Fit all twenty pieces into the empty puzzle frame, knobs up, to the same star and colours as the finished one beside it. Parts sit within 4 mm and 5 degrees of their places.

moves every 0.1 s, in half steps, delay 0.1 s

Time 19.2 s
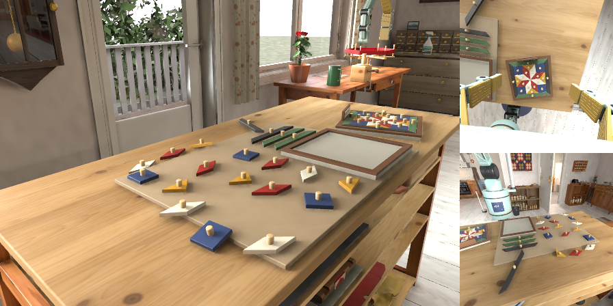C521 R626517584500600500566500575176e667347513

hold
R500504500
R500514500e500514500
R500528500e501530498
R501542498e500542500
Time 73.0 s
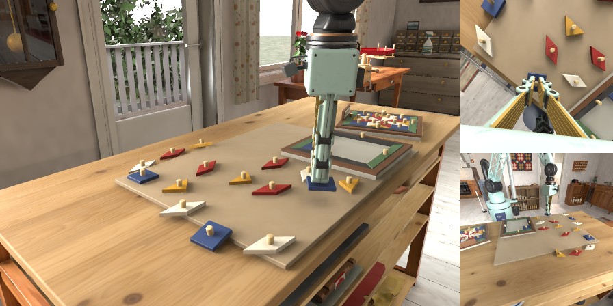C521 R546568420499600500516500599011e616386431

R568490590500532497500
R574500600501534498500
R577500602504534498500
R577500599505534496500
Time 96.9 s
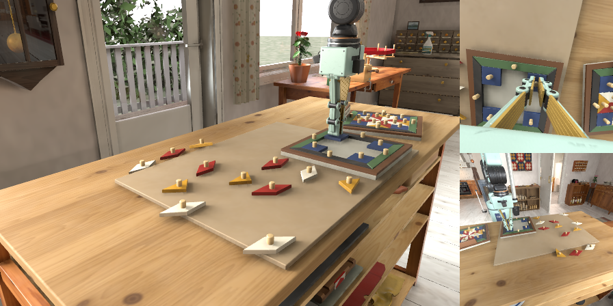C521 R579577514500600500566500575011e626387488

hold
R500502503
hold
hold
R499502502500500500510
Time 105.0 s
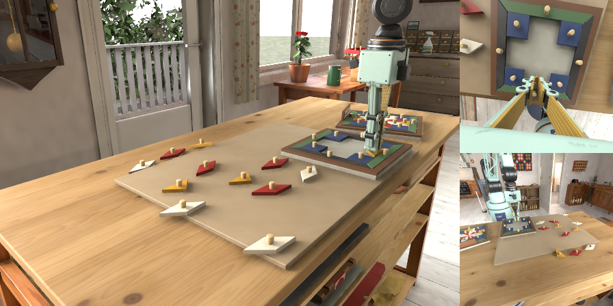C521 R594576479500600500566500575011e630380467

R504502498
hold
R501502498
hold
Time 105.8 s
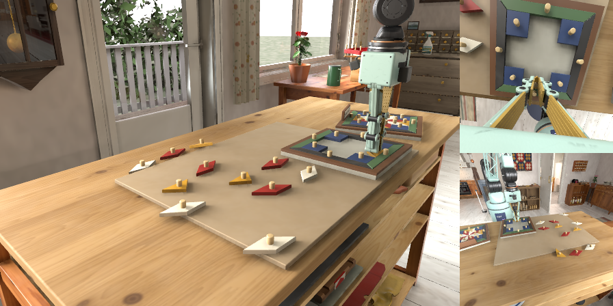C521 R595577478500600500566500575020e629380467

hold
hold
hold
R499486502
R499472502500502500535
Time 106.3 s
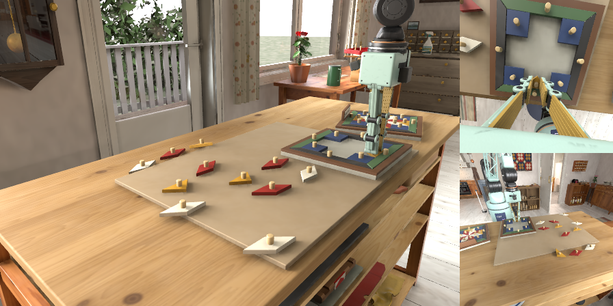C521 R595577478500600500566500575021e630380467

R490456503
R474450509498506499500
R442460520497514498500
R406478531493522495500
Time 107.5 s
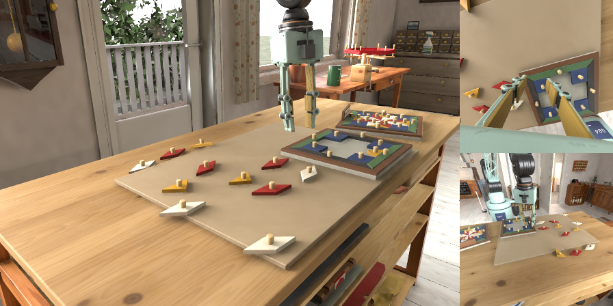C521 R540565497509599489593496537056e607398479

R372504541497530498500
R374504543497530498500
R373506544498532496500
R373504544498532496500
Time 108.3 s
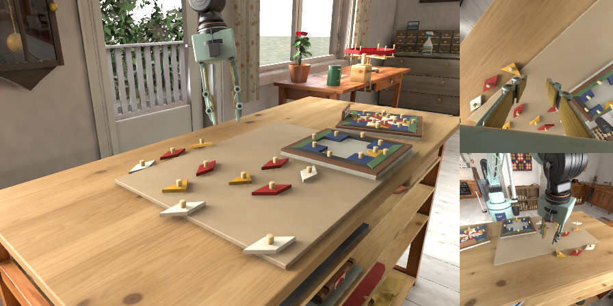C521 R489565514514597479599484495056e576440493

R419518523500520497500
R441536514500516500500
R465546504499510502500
R484536498
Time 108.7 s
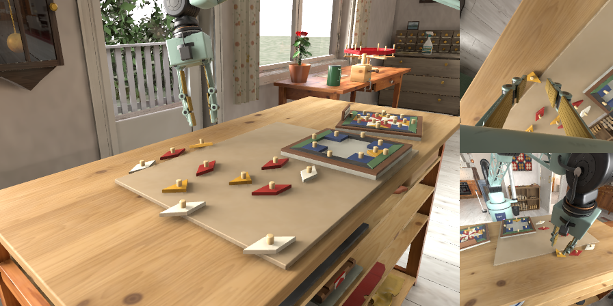C521 R474570518516596477596480483056e567460497

R494524498
R501510498
hold
hold
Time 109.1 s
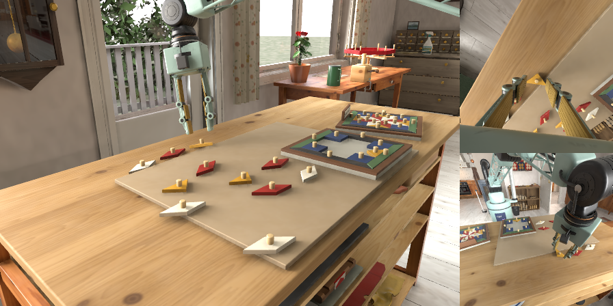C521 R473574518514596477597481482056e567461497

hold
hold
R502508497501500498472
R505518493504500498500
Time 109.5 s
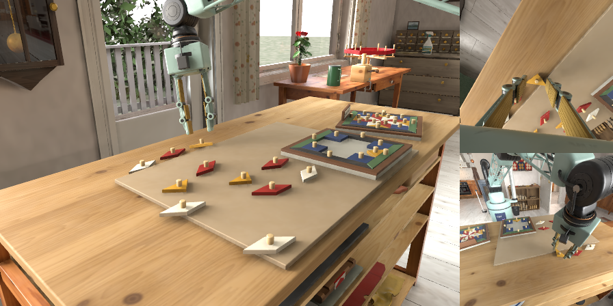C521 R473574518514596477597482482056e567460497

R505528489
R505530489501500498500
R505526493
R502520497
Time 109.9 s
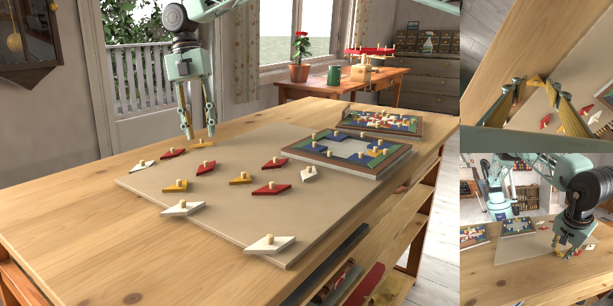C521 R474580516515596478596480482056e566461495

R501508498
hold
hold
R500500500500500500472
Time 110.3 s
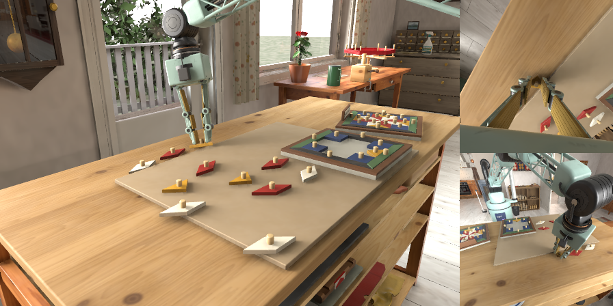C521 R475582516516596478596480482028e566462495

hold
hold
hold
hold
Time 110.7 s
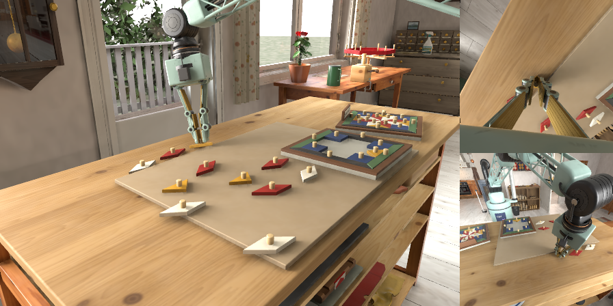C521 R475582516516596478596480482011e566462495

hold
R500488500
R500474500503500502500
R500458500511500508500
R500450500520500514500
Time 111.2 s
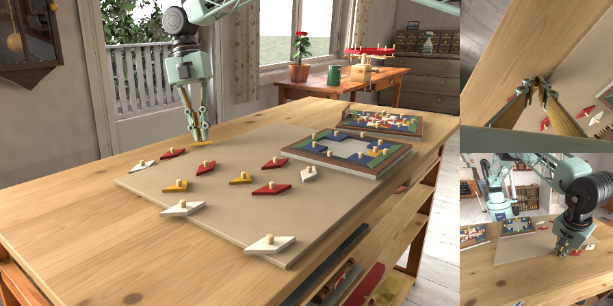C521 R475578516514597479596482481011e568456494

R510446497526502516500
R523450492527504517500
R555460478522508513500
R587474464514512508500
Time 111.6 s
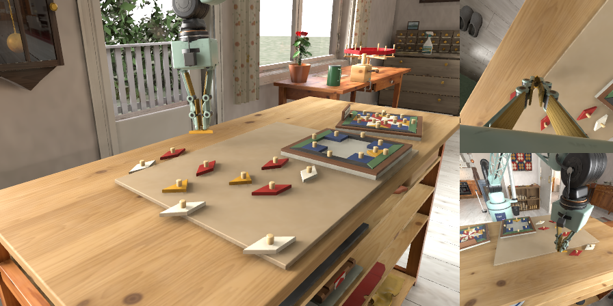C521 R478568515502600495597497477011e579430484

R609486455506516502500
R618494452501518498500
R621500451499520494500
R621500451497520493500
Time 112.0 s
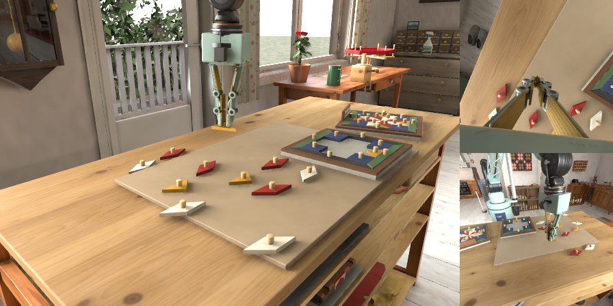C521 R501566505497600501594503465011e595408476

R621500451496518492500
R621500451496518492500
R619500450497518493500
R619500450497520493500
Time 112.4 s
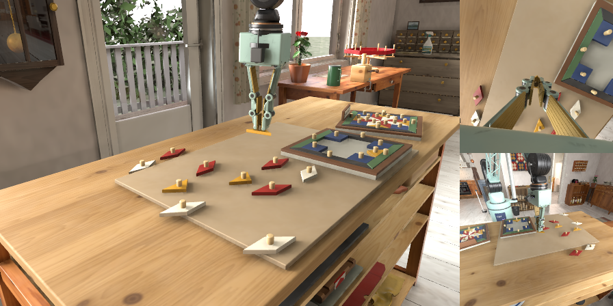C521 R527566495497600501588503453011e609394470

R621500451496520495500
R620502453496518495500
R611502454497516493500
R598502459497516493500
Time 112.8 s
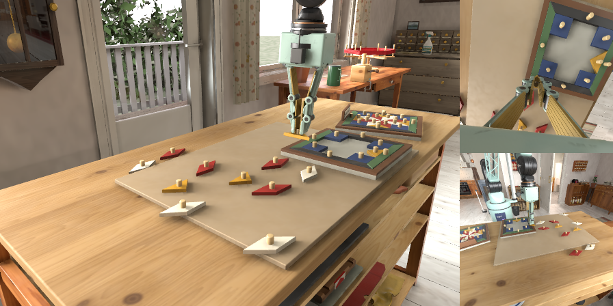C521 R552566484497600501581503441011e622384465

R580508467497514493500
R562514475497510493500
R535518486497506493500
R513518495
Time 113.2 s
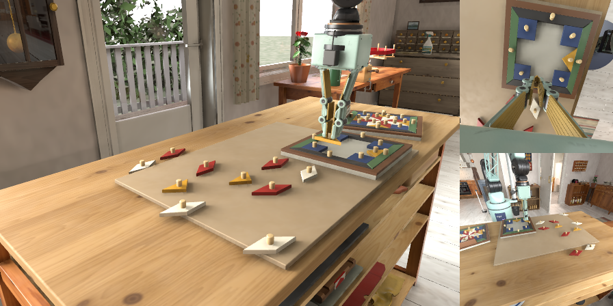C521 R568568477499600501575502434011e626381462

R503514500
hold
hold
R500500500
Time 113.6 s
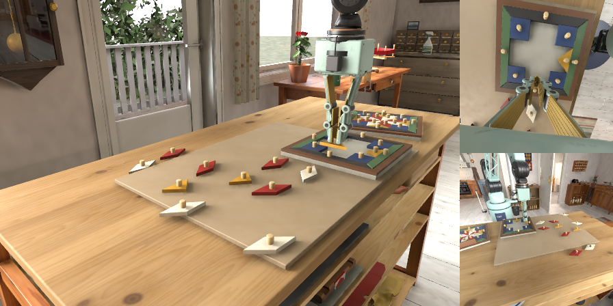C521 R569570477500600500575500434011e625382463

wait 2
R500508500
R503516500500502500500
R503520500
R502518501
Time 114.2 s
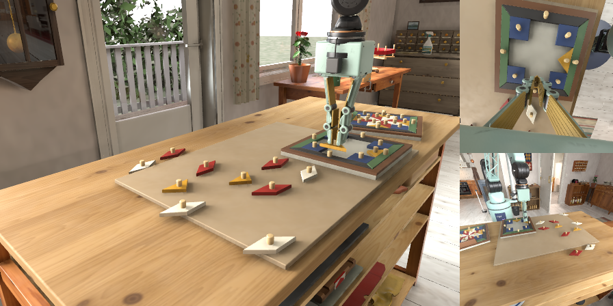C521 R569572477501600500574499433011e622384464

R500516500
R498516499
R500512500
R500510500
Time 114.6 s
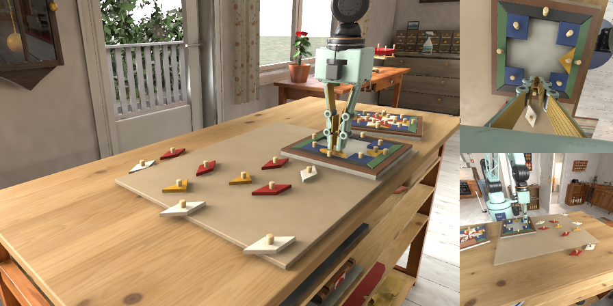C521 R569575477501600500574500433011e620385464

R498506499
R497504498
R497502498
R500502497
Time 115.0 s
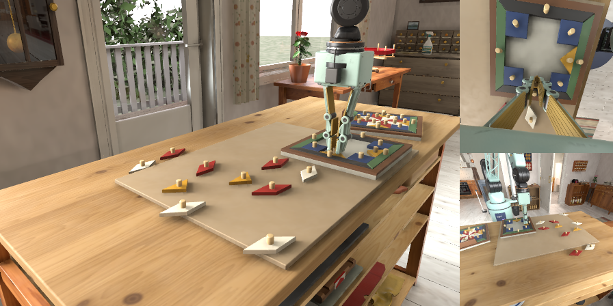C521 R569577477501600500574500433011e619386464

hold
R500502500499500502500
hold
hold
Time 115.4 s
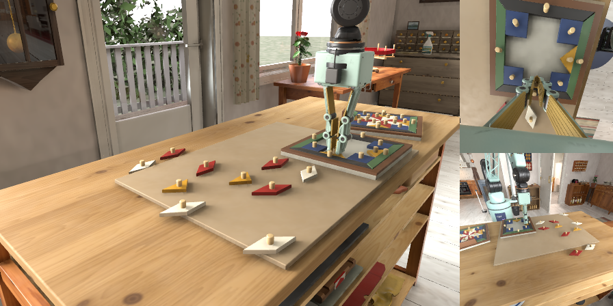C521 R569577477500600500574500433011e619386464

R500502500501500498510
hold
hold
hold
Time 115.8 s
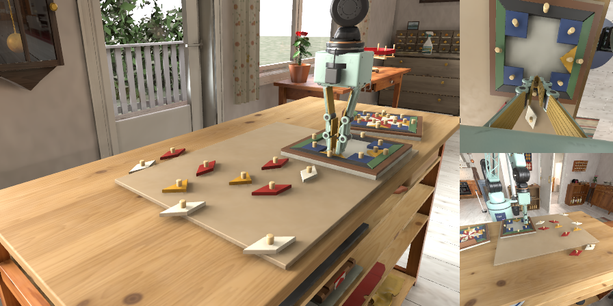C521 R569577477501600500574500433021e619386464

hold
hold
R500486500
R498472499499498502535
R491456496499494502500
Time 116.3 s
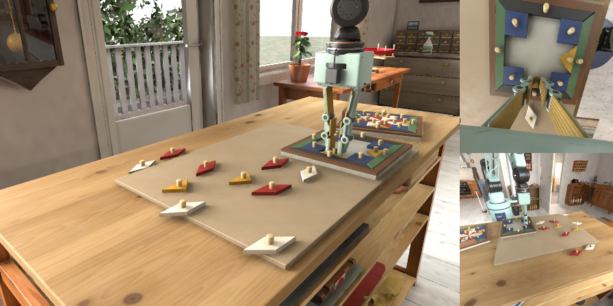C521 R569575477500600500574500433021e621384464

R478450489500484500500
R453460476501464498500
R429478462501446498500
R410496453500436500500
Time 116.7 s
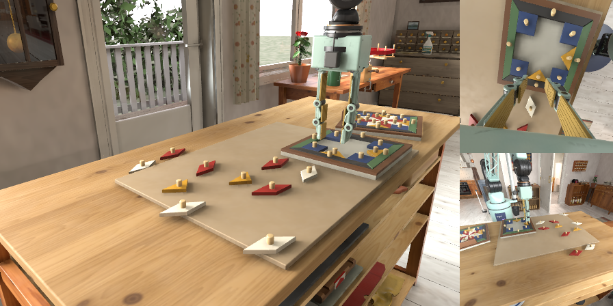C521 R562566473500600500585500448056e623383459

R409500452500432500500
R408500454499430502500
R407504451499430502500
R409502452498430503500
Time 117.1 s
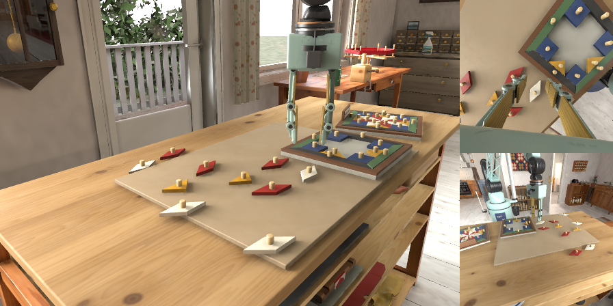C521 R543565463501600501600499496056e613389453

R407502451498432503500
R407502451498432503500
R407502451498432503500
R412504454498434503500
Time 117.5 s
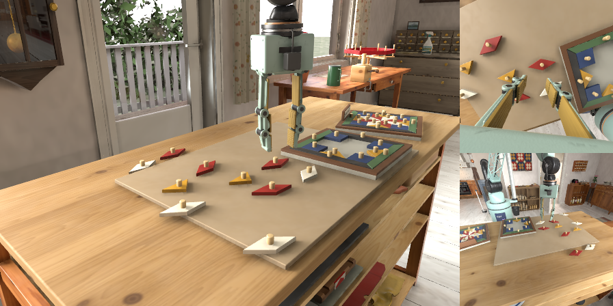C521 R523566453502600501589498545056e602397447

R421506459498440503500
R436518466499452504500
R453528476499466504500
R475528487497482505500
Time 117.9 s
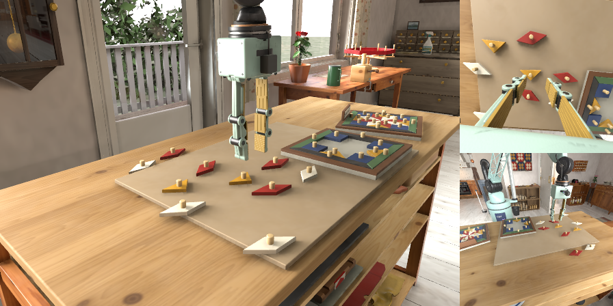C521 R508568445502600501564498577056e593405443

R491522496497494505500
R500512500
R500506500500500503500
hold
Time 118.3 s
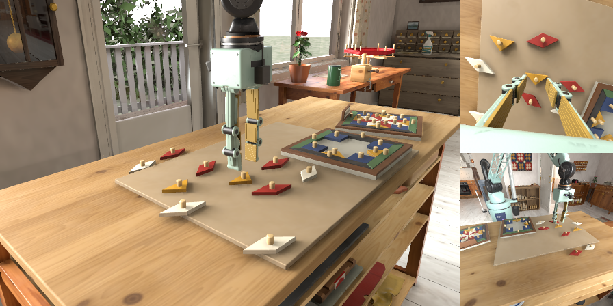C521 R506572444500600500560500580056e592407443

hold
hold
R500510500500500500472
R500520500
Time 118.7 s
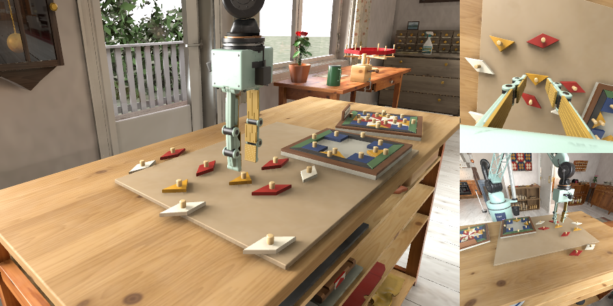C521 R505572444500600500560500580056e592407443

R499530502
R500532500
R498528499
R498520499
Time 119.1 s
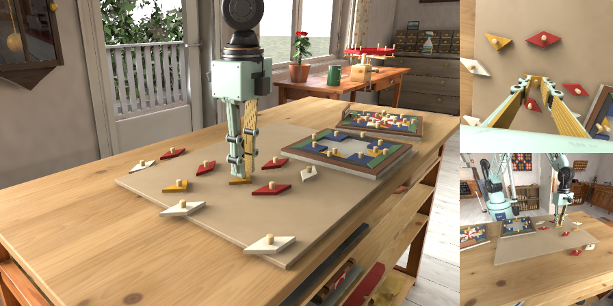C521 R505579444500600500560500580028e588410443

hold
hold
hold
R502500501500500500472
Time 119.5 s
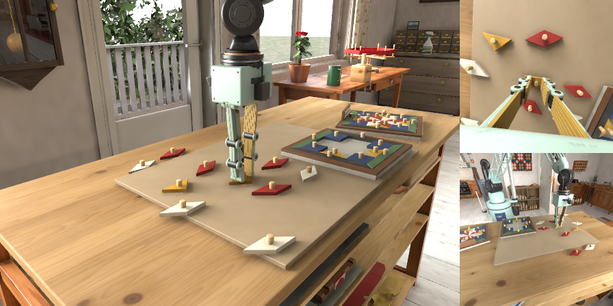C521 R505580444500600500560500580028e588411443

hold
R500500500
hold
hold
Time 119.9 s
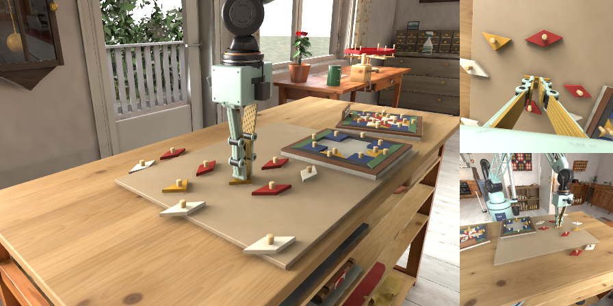C521 R505580444500600500560500580011e588411443

hold
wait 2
R500488500
R500472500
R503454502
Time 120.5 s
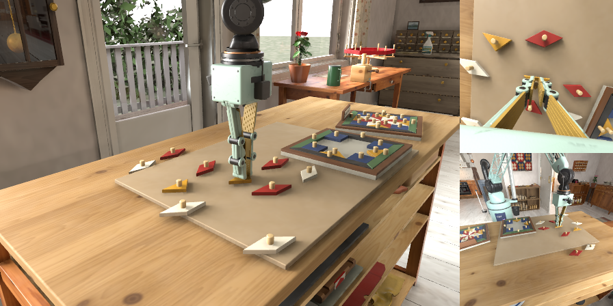C521 R505577444500600500560500580011e589409443

R509446509
R529448528
R553460553498502499500
R576476576498504499500
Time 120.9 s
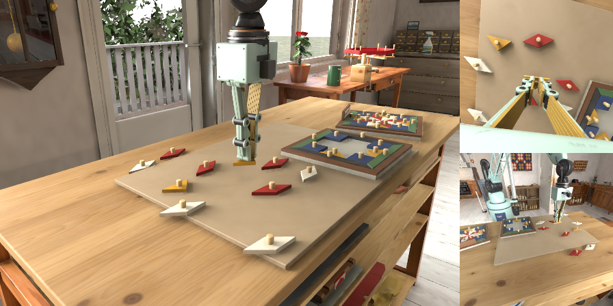C521 R511567450499600500560500580011e598401446

R588490587500504497500
R594500592501504496500
R596502593502504497500
R596500593502504497500
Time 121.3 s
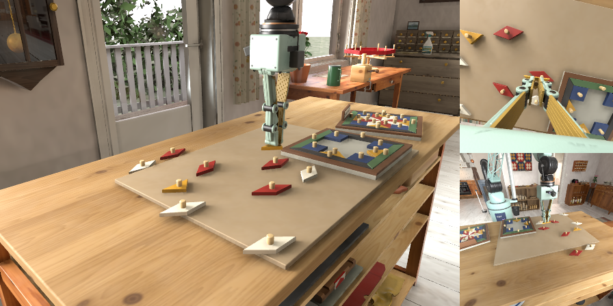C521 R531566469498600499562502578011e609392458

R596500593502504497500
R594500592503504495500
R593500591503504495500
R586500586503504495500
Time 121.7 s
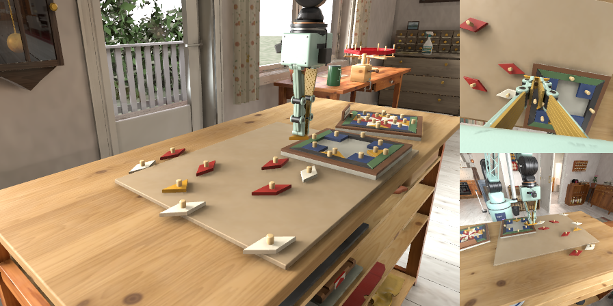C521 R551566488498600499565502576011e620386469

R579504579
R563508563503502495500
R550512548
R528516530502502497500
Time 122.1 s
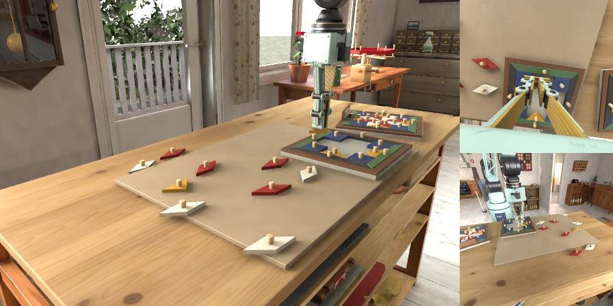C521 R565567502499600499566502575011e626384477

R512518514
hold
R500506500
hold
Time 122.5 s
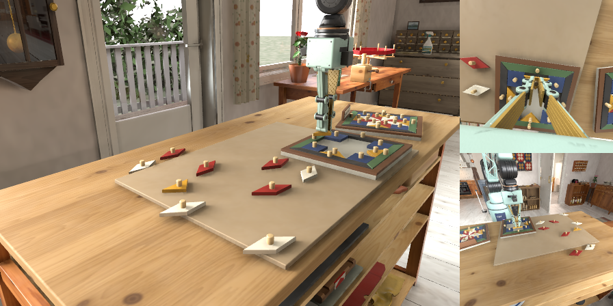C521 R567569503500600500566500575011e625385478

hold
hold
R498508499
R498516499
R497520500
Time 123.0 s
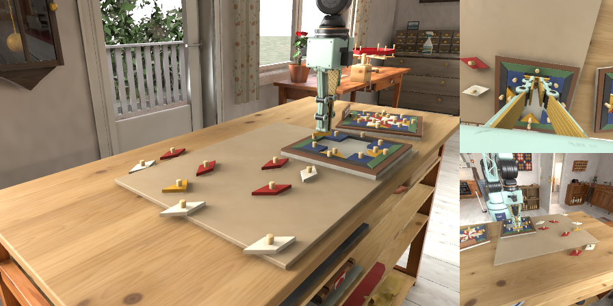C521 R567571503500600500566500575011e624386479

R499518502
R500516500
R500516500
R500512500
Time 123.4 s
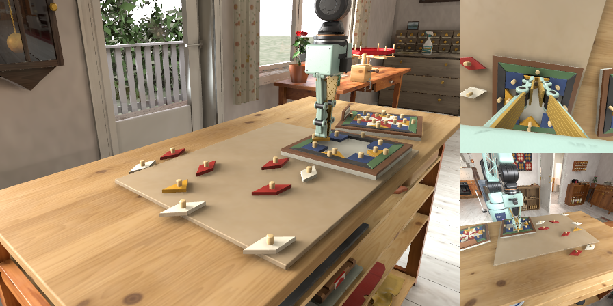C521 R566575504500600499566500575011e621388480

R500510500
R499506502
R496504502
hold
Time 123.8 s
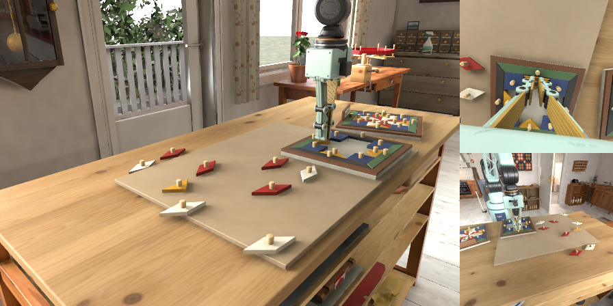C521 R566577504500600500566500575011e620389481

hold
R500502500
hold
hold
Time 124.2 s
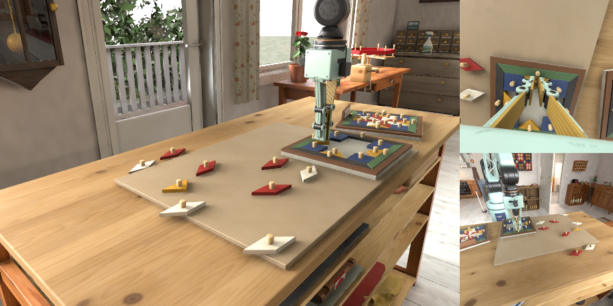C521 R566577504500600500566500575011e619389481

R500500500500500500510
hold
hold
hold
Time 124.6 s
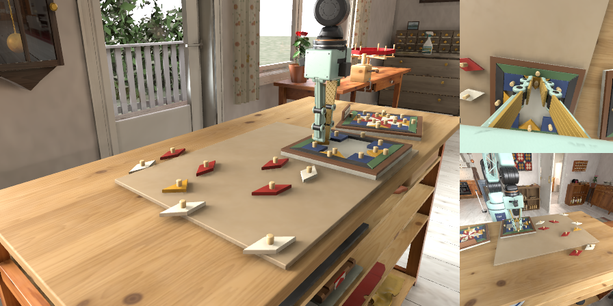C521 R566577504500600500566500575021e619389481

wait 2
R500488500
R498472499500500500535
R490454493
R477450484
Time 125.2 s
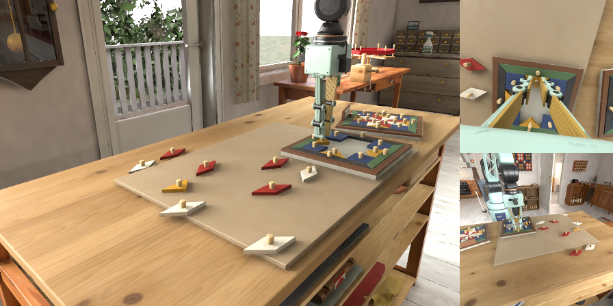C521 R565571503500600500566500575034e623387479

R448462463
R419480442
R397496427
R392500420
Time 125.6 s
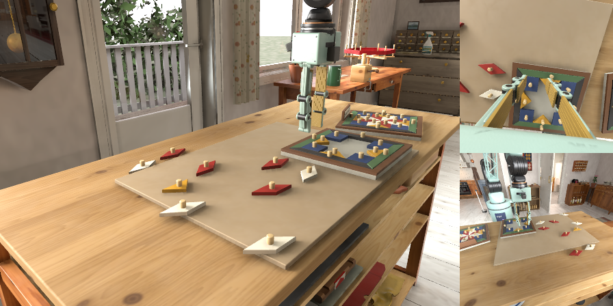C521 R550566493501600500567499575056e618388470

R390502419
R390502419
R389502421
R389502421
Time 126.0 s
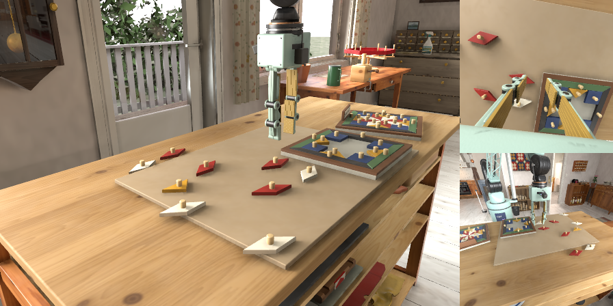C521 R527565476502600501567498575056e605395461

R389502421
R390502419
R388504420
R389504421
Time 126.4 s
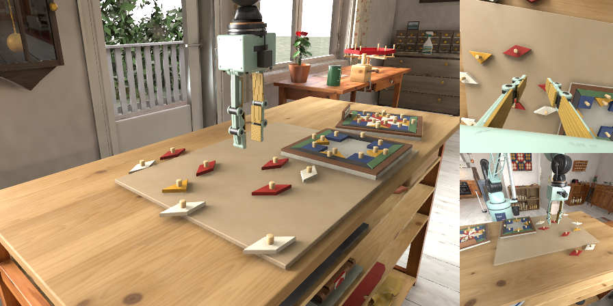C521 R504565459502600501567498575056e593406451

R389504421
R390504419
R396506426
R407508434
